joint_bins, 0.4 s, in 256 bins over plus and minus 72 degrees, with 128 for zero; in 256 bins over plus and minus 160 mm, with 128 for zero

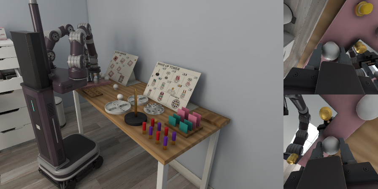R joints -31 22 37 95 -1 26 1, 376 -3 59, 1 0 -100, 51 -86 1, 43. L joints 4 29 33 88 1 31 -1, 458 217 56, 0 -1 -100, 7 -100 1, 43. Torso joints 628. Base. Camera -706 -1239 600, 76 51 -40, 56 -83 1

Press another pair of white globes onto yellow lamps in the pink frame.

128 128 128 128 128 128 128 91 128 130 128 127 128 127 128 90 128 128 128 128
